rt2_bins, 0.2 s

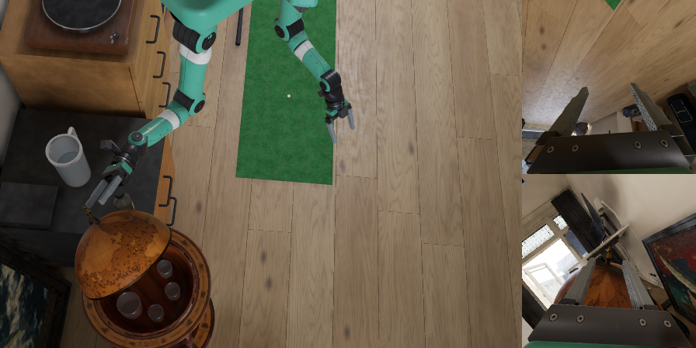R 160 -688 446, 44 -85 28, -53 -50 -68, 50. L 330 199 50, 48 0 -88, 0 100 0, 80. Base. Camera 919 -827 2093, -29 30 -91, 65 76 4

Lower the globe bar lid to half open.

0 114 155 119 128 128 128 95 128 128 128 128 128 128 0 128 128 128
